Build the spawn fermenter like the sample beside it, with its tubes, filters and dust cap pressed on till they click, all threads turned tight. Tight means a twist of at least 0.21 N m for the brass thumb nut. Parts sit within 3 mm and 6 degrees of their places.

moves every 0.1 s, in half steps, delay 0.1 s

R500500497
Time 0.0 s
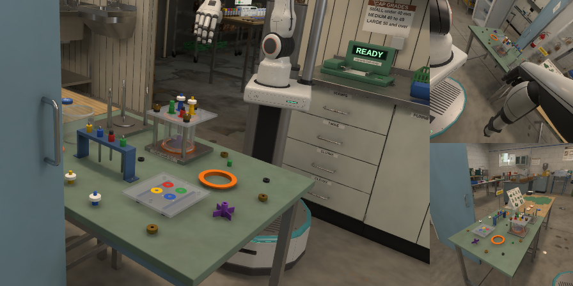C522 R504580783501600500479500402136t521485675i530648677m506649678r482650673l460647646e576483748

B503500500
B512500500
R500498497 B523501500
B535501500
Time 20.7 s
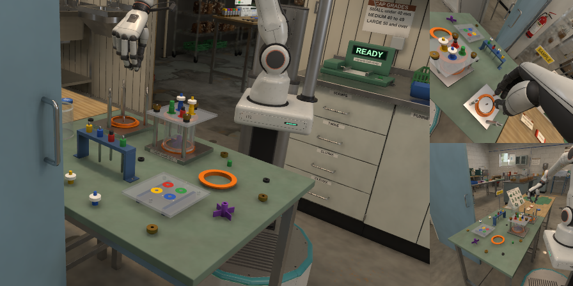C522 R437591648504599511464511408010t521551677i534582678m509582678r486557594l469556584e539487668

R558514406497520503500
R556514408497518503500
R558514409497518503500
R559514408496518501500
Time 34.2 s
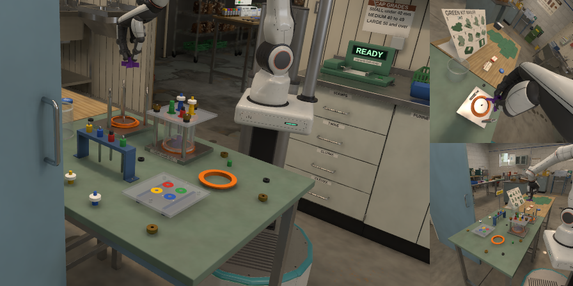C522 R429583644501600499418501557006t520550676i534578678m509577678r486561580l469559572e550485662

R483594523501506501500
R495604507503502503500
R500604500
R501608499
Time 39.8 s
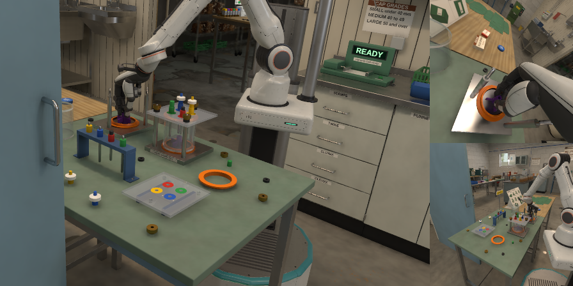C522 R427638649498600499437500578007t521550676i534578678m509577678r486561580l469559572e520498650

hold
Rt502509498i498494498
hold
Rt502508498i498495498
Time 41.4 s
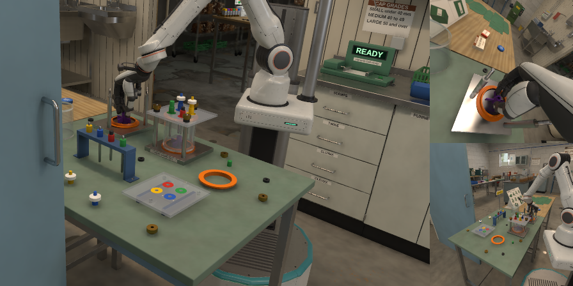C522 R427637649498600499437500578020t521545676i534586678m509587678r486558591l470555583e520498651

Rt500504500i500495500m500495500
Rt500504500i500495500m500495500
Rt500504500i500494500m500495500
Rt500499500i500499500m500495500
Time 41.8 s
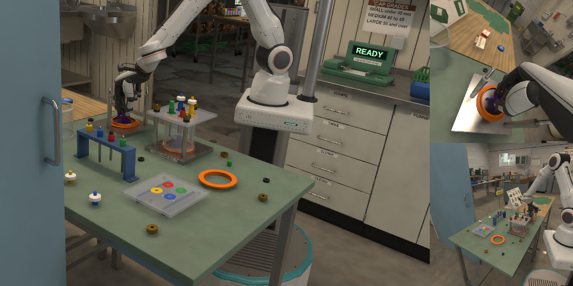C522 R427638649498600499437500578009t521550677i534581679m509580678r486557594l470555585e520498650

R500500500t500502499i499498499m500499499
Rt501507498i499496499m499498499r500500499l501500499
R503500500500506500500t501512497i499495498m499498498r500500496l501500496
R503498500500512500500
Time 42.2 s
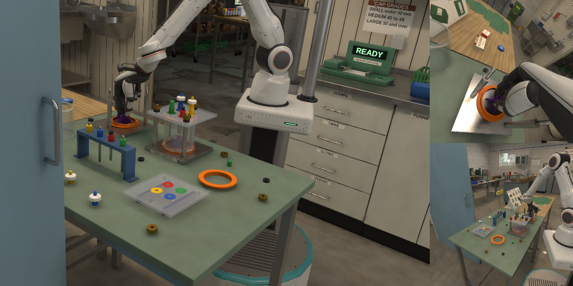C522 R427638649498600499437500578008t521550677i534579679m509578678r486557593l470555584e520498650

R501500499500514500500i499495498m500496498r500500496l501501496
R501500499500514500500i498494498r500500496l501501496
Rt502511497i498493498m500495498r500500496
Rt502512497r500501496l500501497
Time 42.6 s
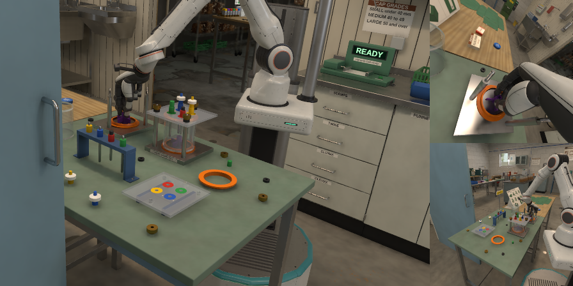C522 R427638648498600499446500584007t521551676i534580678m509578677r486557588l470556579e518499649

Rt502513496r500501496l500501497
Ri499492497r500501496l500501497
Rt501509497i499494498m500496498
R501498501500502500500t500503499i499498499m500499499r500500501l500500501
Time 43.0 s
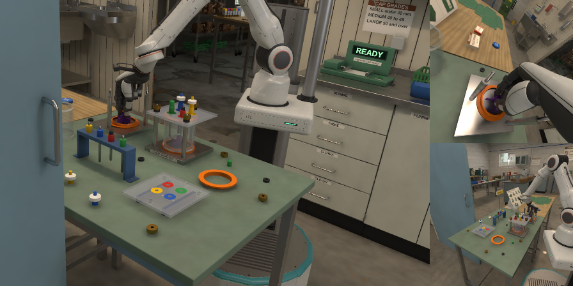C522 R427638648498600499446500584006t521552676i534580678m509578677r486558583l470558575e518499649

R501496501t500499500i499501500m500501500r500500503
Rt500499500i500502500
R501494499t500498500i500502500m500502500r500500501
Rt500498500i500502500m500503500
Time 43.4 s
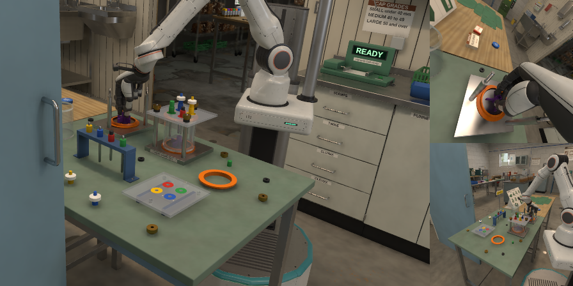C522 R427638649498600499446500584010t521549677i534581678m509580678r487558585l469558576e518499649

Rt500495500i500507500m500507500r500500501l500499502
Rt501494500i500508500m500508500r500500503
Rt501496500i500505500r500498504l500499502
Rr500498504l500500502
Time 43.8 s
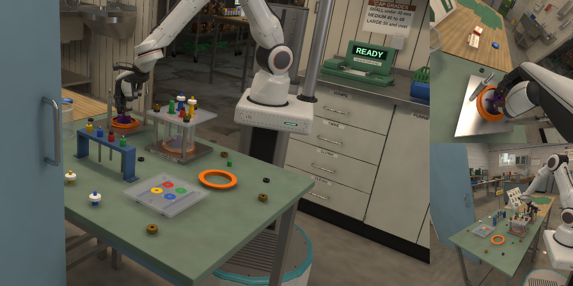C522 R427637648498600499446500584023t521544677i534589678m509587677r487557587l469557578e518499649

R501494501r499500503l500500502
R501476501r499500503l500500502
R503452500l500500502
R503432500r500501502l501500502
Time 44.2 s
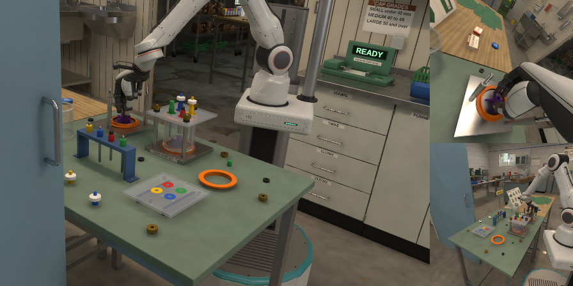C522 R427634649498600499446500584025t521543677i534589678m509589677r486556591l469556581e521497650

R503418500r500501502l501500502
R501410499l501500502
R501408499l500499502
R501408501
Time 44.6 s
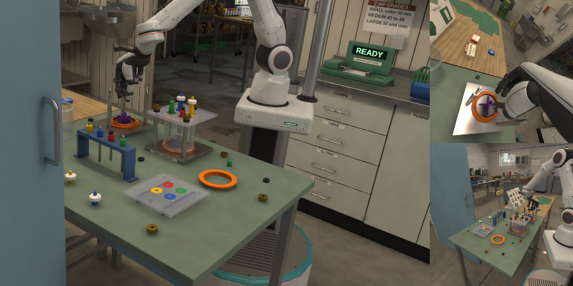C522 R427616648497600499446499584025t521543677i534589678m509589677r486557594l470556583e531491654

R501416501
R501450499
R501484499
hold
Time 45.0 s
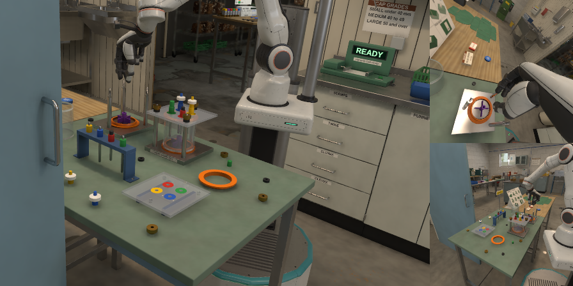C522 R427602648498600499446499584025t521543677i534589678m509589677r486557594l469555584e536489656

hold
hold
R501496501i500501499m500501500
R501478501t500494500i500506499m500507500
R497460497500498500500t500489500i500512500m500512500
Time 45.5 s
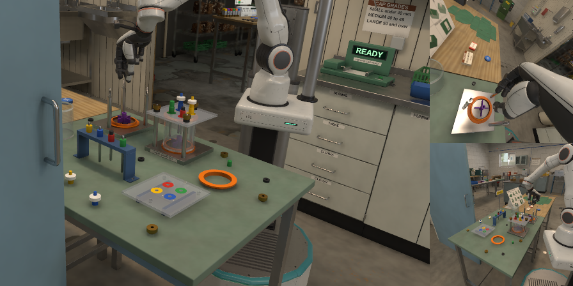C522 R427602649498600499446500584025t521543677i534589678m509590677r486557594l469555584e537489656

R482460486500494500500t500484500i500516500m500516500
R463480471501490499500t500483500i500517500m500517500
R442508458501486499500t500483500i500517500m500517500
R430528450500482500500t500482500i500517500m500517500
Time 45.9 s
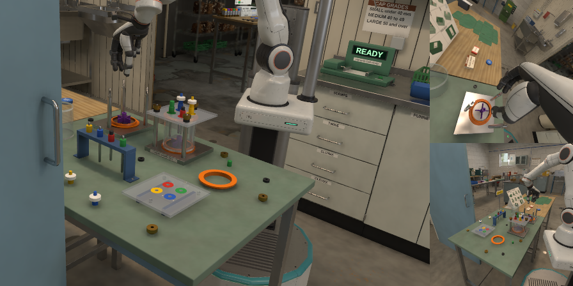C522 R421596644499600500442499581064t521524677i534609678m509610678r486557594l469555584e532491654

R426536449500482500500t500482500i500517500m500517500
R424536447500482500500t500482500i500517500m500517500
R424536447500482503500t500483500i500515500m500517500
R424538447500480503500t500488500i500512500m500512500
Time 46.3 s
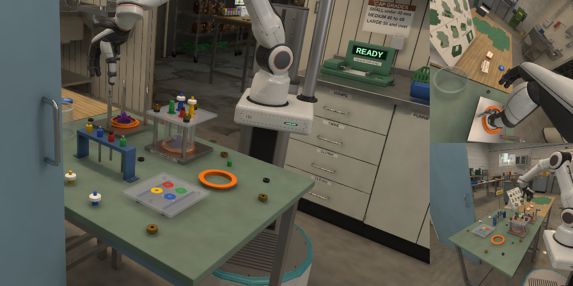C522 R404604633501600500431500573110t521501677i534632678m509632678r486557594l469555584e518500647

R424536447499480501500
R424536447499480501500
R426536449500482503500
R427536450500482503500
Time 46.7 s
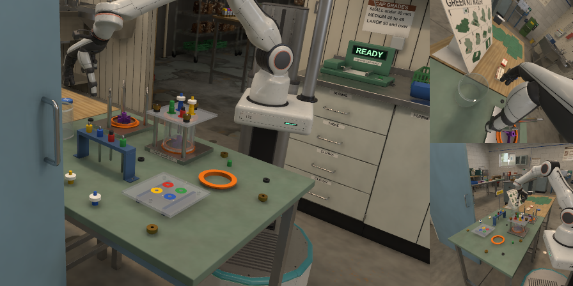C522 R388612621502600501422501562128t521492677i534641678m509641678r486557594l469555584e504513641

R435530456497484503500
R449522465497486503500
R472510482
R492502494
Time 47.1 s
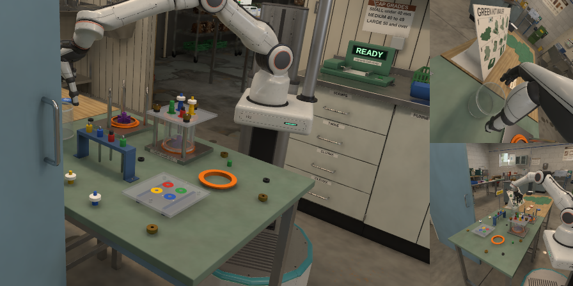C522 R375619612502600501415501553128t521492677i534641678m509641678r486557594l469555584e496525637

hold
R501496501500500503500
hold
hold
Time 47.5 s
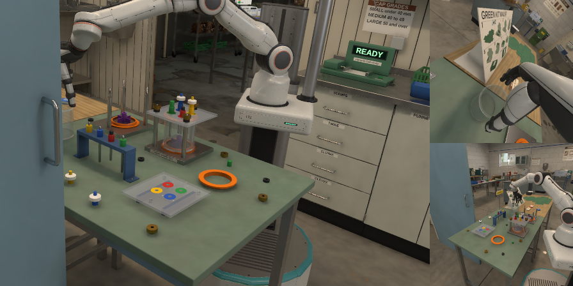C522 R375619612501600501415500553128t521492677i534641678m509641678r486557594l469555584e497525637

hold
R503500503
R501504504
R500508503
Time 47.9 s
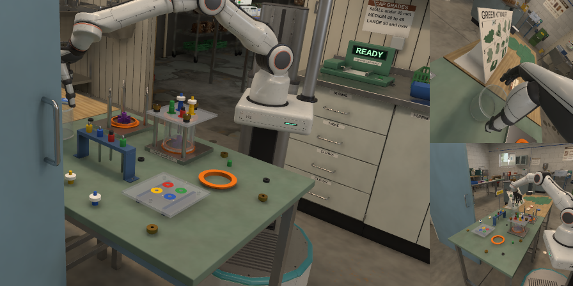C522 R375619612501600501415500553128t521492677i534641678m509641678r486557594l469555584e497524637

R501510501
R503508503
R503508503
R501508501499500501500
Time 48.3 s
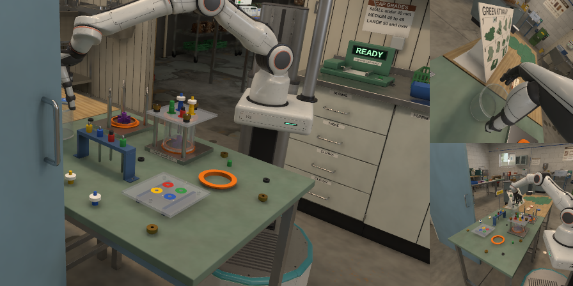C522 R374622613501600501415500553128t521492677i534641678m509641678r486557594l469555584e496525637

R501508501
R501506501
R501508501
R503508500
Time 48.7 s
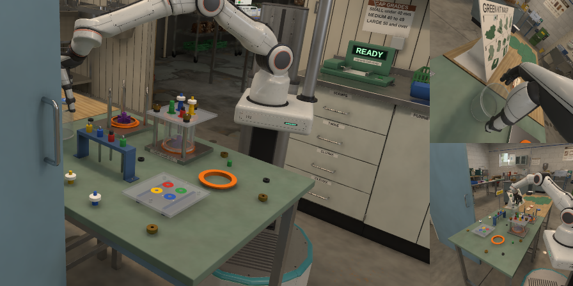C522 R374624613500600500415500553128t521492677i534641678m509641678r486557594l469555584e496526637

R503508500
R503508500
R503510503
R503510503
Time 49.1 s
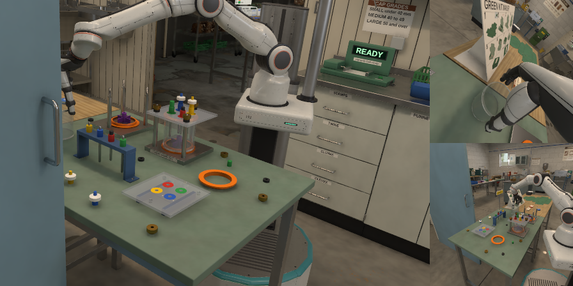C522 R374627613500600500415500553128t521492677i534641678m509641678r486557594l469555584e495527637

R501510501
R503508500
R503508500
R501504501
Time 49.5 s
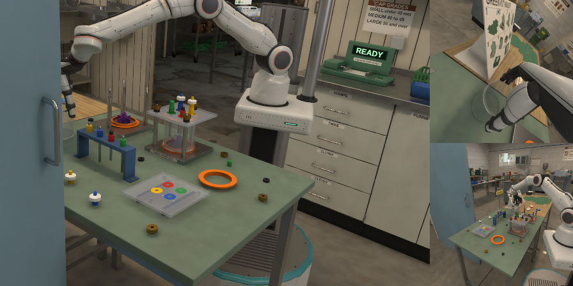C522 R374629613500600500415500553128t521492677i534641678m509641678r486557594l469555584e495528637

R501502501
hold
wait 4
R503496503
hold
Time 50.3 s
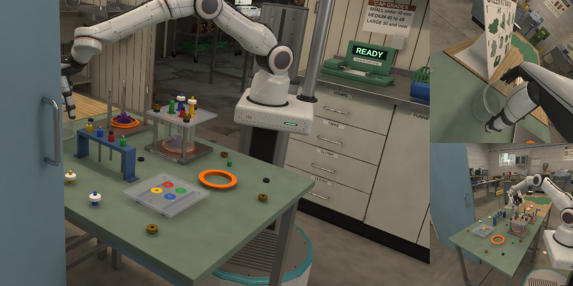C522 R374630613500600500415500553128t521492677i534641678m509641678r486557594l469555584e495528637

hold
R503496500
hold
Rt500502500i500497500m500497500
Rt500504500i500495500m500495500
Ri500495500m500495500
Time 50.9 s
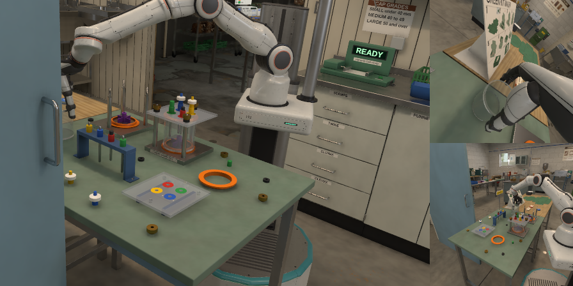C522 R374629613500600500415500553123t521494677i534638678m509638678r486557594l469555584e495528637

Rt500504500i500495500m500495500
Rt500504500i500495500m500495500
Ri500495500m500495500
Rt500503500i500495500m500495500
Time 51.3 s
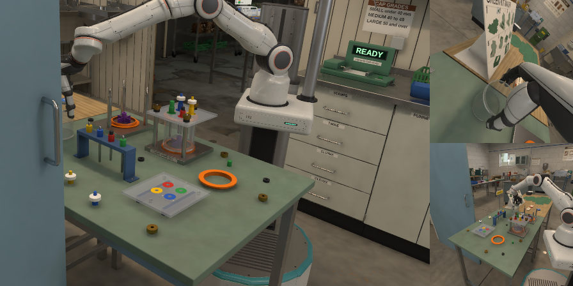C522 R374629613500600500415500553111t521499677i534631678m509632678r486557594l469555584e495528637

Rt500503500i500495500m500495500
Rt500503500i500495500m500495500
Rt500499500i500499500m500499500
Rt500511501i499494501m500495500r500501498l501500499
Rt501524501i499489501m500490500r500500496l501501496
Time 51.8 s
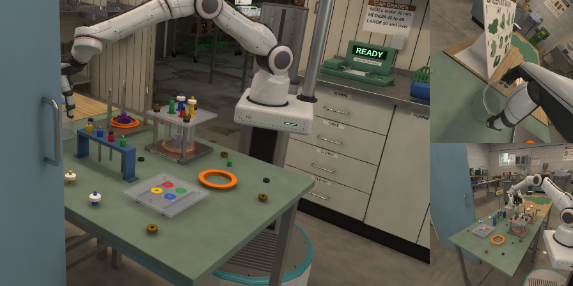C522 R374629613500600500415500553106t521501677i534628678m509628678r486557593l469555584e495528637

Rt501534499i499484500m500485498r500500496
Ri499484500r500500496l501501496
Ri499483500m500484498r500500496l501501497
Rr500501496l501501497
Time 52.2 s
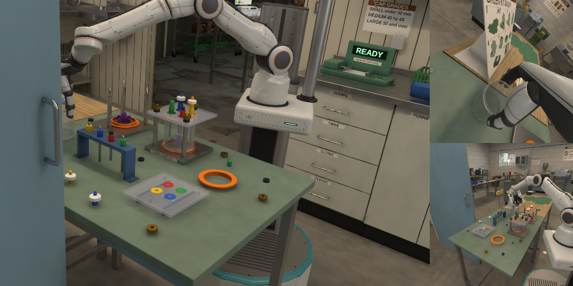C522 R374629613500600500415500553103t521503677i534627678m509627678r486557588l470557579e495528637

Rr500501496l500501497
R501494501
R501478501t502532499r500501496l500501497
R501456501
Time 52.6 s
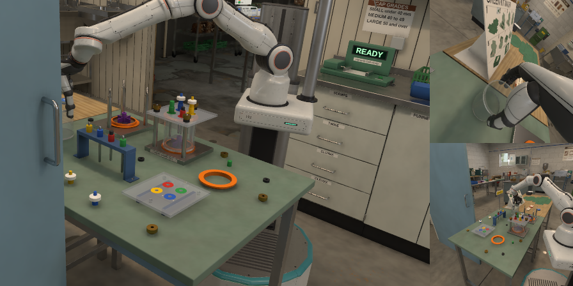C522 R374629613501600501415500553103t521503677i534627678m509627678r486558584l470558575e495527637

R501428501r499501497l500501497
R504410502r499501498
R510396505
R515390511r500502498
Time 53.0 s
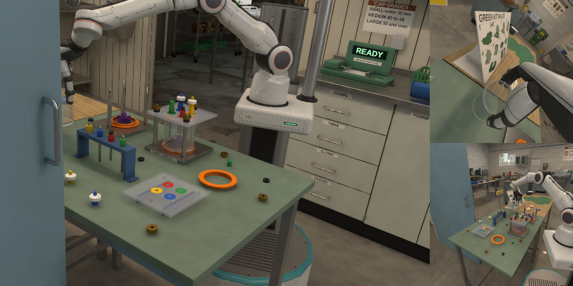C522 R375611613500600500415500553103t521503677i534627678m509627678r486559581l469559573e499521639

R530396521
R547406533
R565422544
R576434553
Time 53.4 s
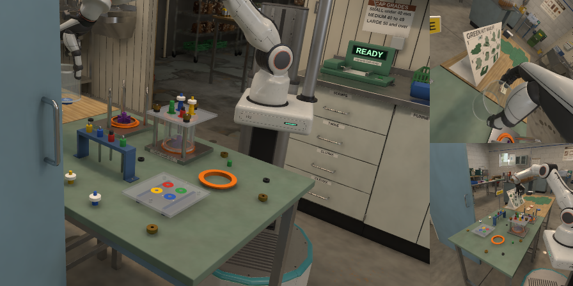C522 R384591619499600500415499553103t521503677i534627678m509627678r486560579l469559572e510507644

R581448556
R582452557
R585454560
R587452559
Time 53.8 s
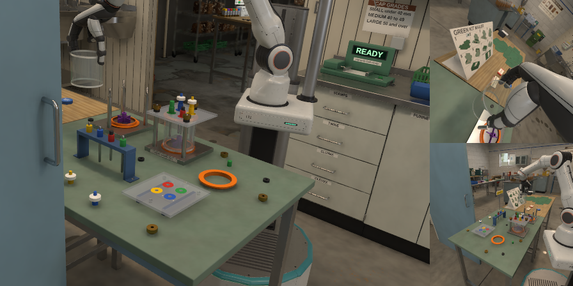C522 R401581632499600500415499553103t521503677i534627678m509627678r486560579l469559572e528493653

R585454558
R584460559
R584488559
R577522551
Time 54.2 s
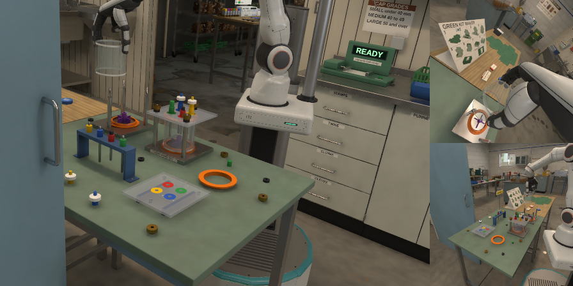C522 R419574644499600500415499553103t521503677i534627678m509627678r486560579l469559572e547485661

R554562535
R525590515
R507608505
R501608501
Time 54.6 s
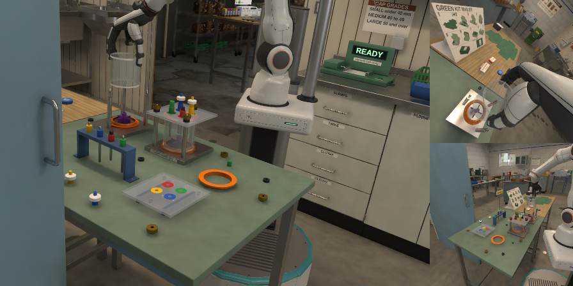C522 R426592649500600500415500553103t521503677i534627678m509627678r486560579l469559572e548485662

R501604499
R501602499
R501592499
R501572499
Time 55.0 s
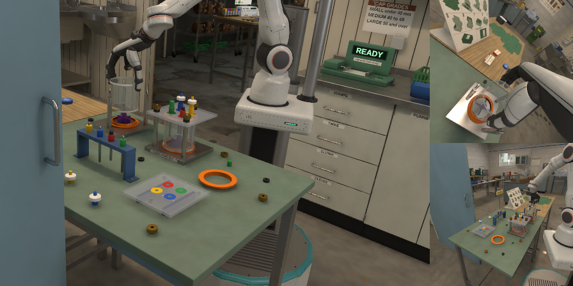C522 R426615649501600500415501553103t521503677i534627678m509627678r486560579l469559572e537488659

R501536499
R503510500
R503496500
hold
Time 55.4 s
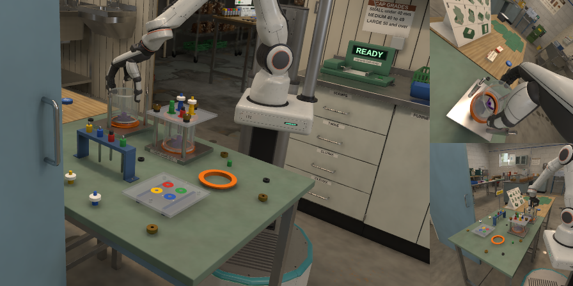C522 R426620649500600500415500553103t521503677i534627678m509627678r486560579l469559572e534489658

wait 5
R503498500
R503500500
R504504499
R501504499
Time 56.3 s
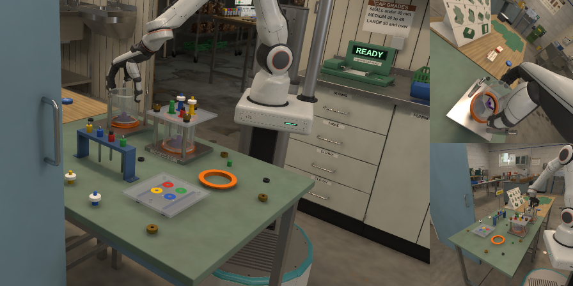C522 R426620649500600500415500553103t521503677i534627678m509627678r486560579l469559572e534490658

R501504499
R501504499
R503506500
R503506500
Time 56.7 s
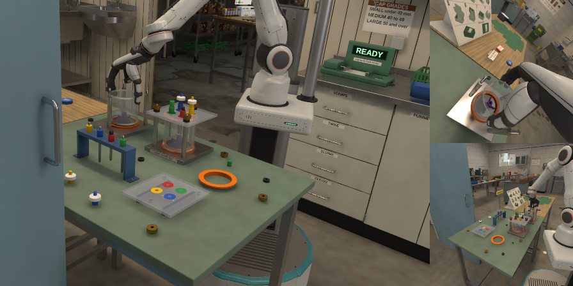C522 R426623649501600500415500553103t521503677i534627678m509627678r486560579l469559572e532490657

R501504501
R501502501
R503500500
R503500500
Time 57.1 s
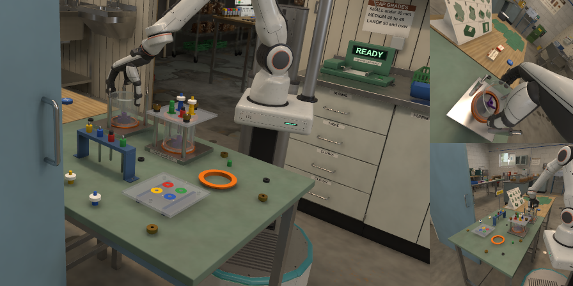C522 R426624649500600500415500553103t521503677i534627678m509627678r486560579l469559572e532490657

R501502499
R503496500
R503496500
hold
hold
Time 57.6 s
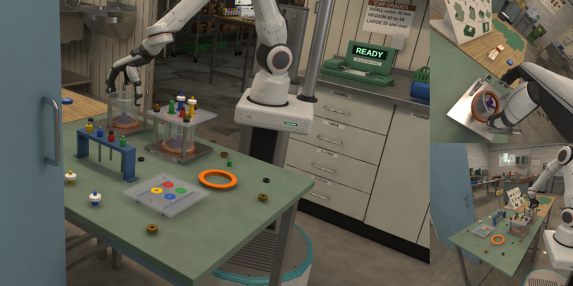C522 R426624649500600500415500553103t521503677i534627678m509627678r486560579l469559572e532490657

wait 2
Rt501521500i499489500m500490499
Rt500505500i500497500m500498500
Rt500499500i500501500m500501500
R503494500t500499500i500502500m500502500
Rt500499500i500502500m500502500
Rt500499500i500502500m500502500
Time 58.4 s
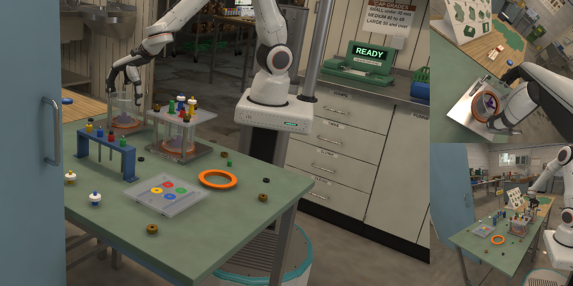C522 R427623649500600500415500553108t521500677i534629678m509629678r486560579l469559572e532490657

Rt500495500i500506500m500507500r500499502l500499502
Rr500496505l501496504
Rt500498500i499504500r500498508l500499506
Rt500501500r500499505l501499504
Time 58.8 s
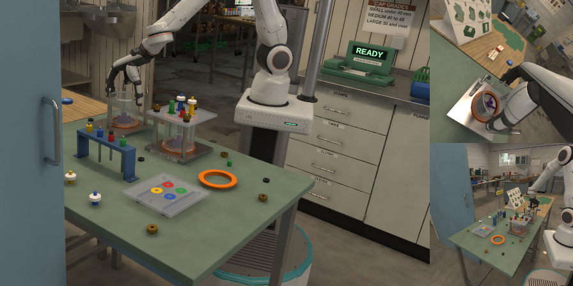C522 R427623649500600500415500553119t521495677i534635678m509636678r486557585l469556576e532490657

Rr500500503
R501500499r500500503l500500502
Rr500500503l500500502
Rr500500503l500500502
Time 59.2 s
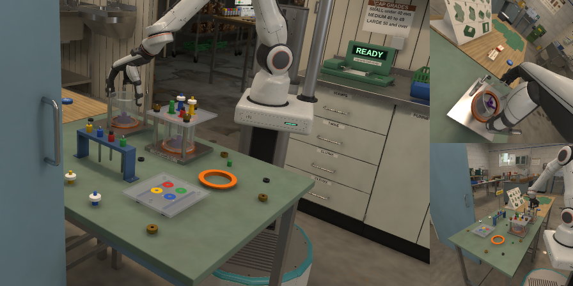C522 R427623649500600500415500553118t521497677i534636678m509636678r486557589l469557580e532490657

Rr500500503l501500502
Rr500500503l501500502
R501486501t500496500i500504500m500504500r500500503l501500502
R503466500l500500502
R503442497i500503500l500499502
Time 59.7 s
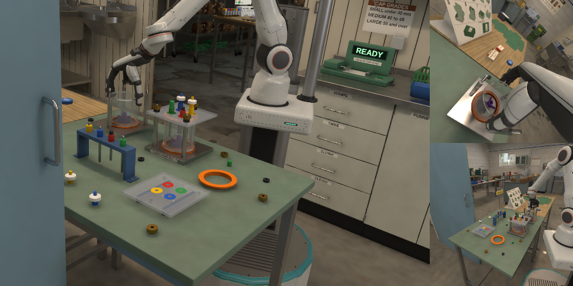C522 R427623649501600500415500553120t521496677i534637678m509637678r486557593l470557582e533490657

R506426495
R516420485l501499501
R533418467
R549432447501498499500
